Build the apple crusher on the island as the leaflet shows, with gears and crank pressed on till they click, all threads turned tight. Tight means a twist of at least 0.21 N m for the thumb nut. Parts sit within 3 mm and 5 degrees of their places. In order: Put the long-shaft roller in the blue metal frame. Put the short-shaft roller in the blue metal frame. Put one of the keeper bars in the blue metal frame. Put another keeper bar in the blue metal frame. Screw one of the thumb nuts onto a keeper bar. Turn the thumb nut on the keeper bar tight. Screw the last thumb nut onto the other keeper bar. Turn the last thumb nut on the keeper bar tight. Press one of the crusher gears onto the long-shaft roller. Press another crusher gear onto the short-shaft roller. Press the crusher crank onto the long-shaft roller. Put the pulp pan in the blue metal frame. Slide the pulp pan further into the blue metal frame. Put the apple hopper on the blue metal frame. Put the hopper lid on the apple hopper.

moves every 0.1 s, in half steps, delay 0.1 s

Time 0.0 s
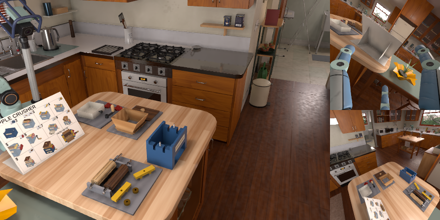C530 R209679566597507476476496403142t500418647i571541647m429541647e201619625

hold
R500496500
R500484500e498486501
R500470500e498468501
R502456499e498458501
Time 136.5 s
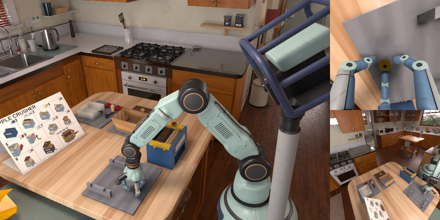C530 R466729465500600500468500595046t500469646i527515646m473516646e527603458

Rt500505500m504498500
Rt500505500i497499500m504498500
Rt500505500i497499500m504498500
Rt500505500i497499500m504498500
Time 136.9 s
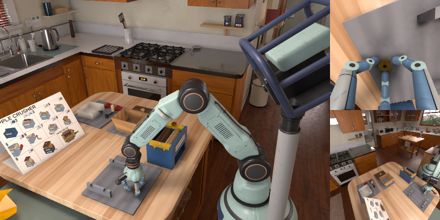C530 R466729465500600500468500595035t500476647i523513646m478513646e527603458

Rt500505500i497498500m504497500
Rt500505500i497498500m504497500
Rt500505500i497498501m504497500
Rt500501499i499500500m501499499
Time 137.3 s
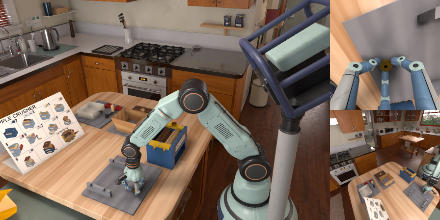C530 R466729465500600500468500595026t500481647i520512646m482511647e527603458

Rt500504498i496498498m505497498
Rt500508496i491495495m509495495
Rt500509496i490494495m511494495
hold
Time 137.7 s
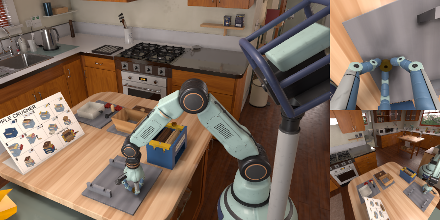C530 R466729465500600500468500595024t500482646i519511646m483510646e527603458

R500494500
R500486500m510493495
R500478500
R500474500
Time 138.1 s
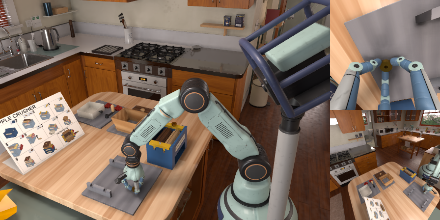C530 R466727465500600500468500595024t500482646i519511646m483510646e527603458

R501464502500496500500
R503448508500488500500
R509440516500474500500
R513440525501456502500
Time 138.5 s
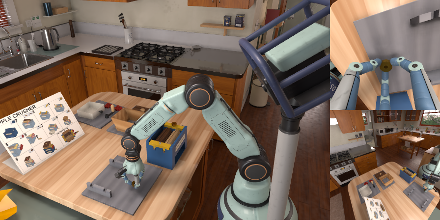C530 R466718466500600500462500592024t500482646i519511646m483510646e532599457

R517442535502440503500
R519446541502430503500
R520452542503426505500
R522456541506422505500
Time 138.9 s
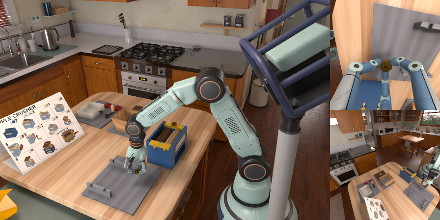C530 R470704475496600501421497561024t500482646i519511646m483510646e543592459

R522460541509422506500
R522464541509424506500
R522466541510424503500
R522466541511424502500
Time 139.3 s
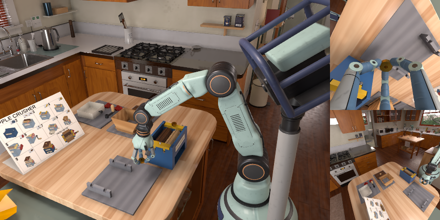C530 R474697482491600502401491514024t500482646i519511646m483510646e550589460

R523470540510426500500
R524472542510424498500
R523474540509424496500
R522474538507424493500
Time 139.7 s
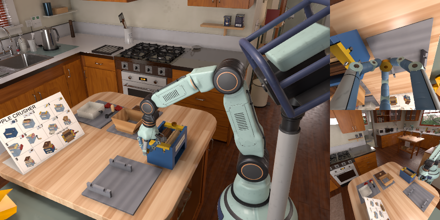C530 R479691491489599504409492459024t500482646i519511646m483510646e556586460

R523476540506424491500
R523478540506424491500
R524482537506424491500
R524484537503424490500
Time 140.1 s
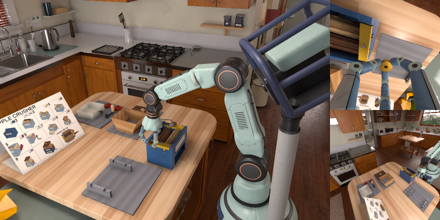C530 R485685501494600502452499412024t500482646i519511646m483510646e559585462

R524486537501424492500
R525490539500424493500
R522498536500428493500
R523506533499432496500
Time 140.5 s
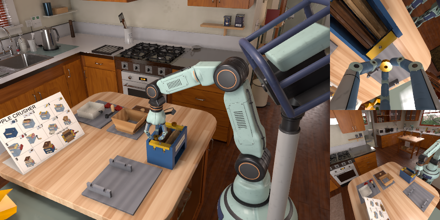C530 R491683509499600500506500400024t500482646i519511646m483510646e559586465

R518516526500446497500
R513526518502464499500
R506524508500480500500
R504510502500492500500
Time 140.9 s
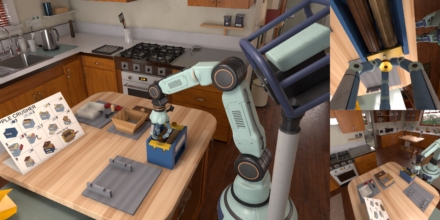C530 R494687513500600500533500406024t500482646i519511646m483510646e558586467

R500502500
hold
hold
hold
hold
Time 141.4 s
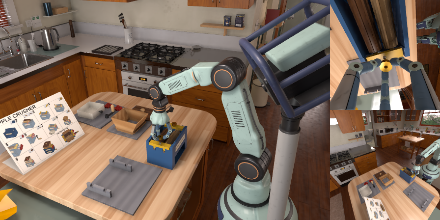C530 R494688513500600500535500406024t500482646i519511646m483510646e557587467

hold
R500510503
R499520506
R499522506499498498500
R499518506
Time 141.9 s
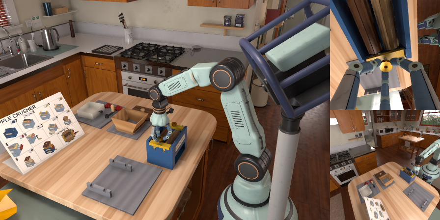C530 R493691514500600500535499406024t500482646i519511646m483510646e556587468

hold
R500502500
hold
hold
hold
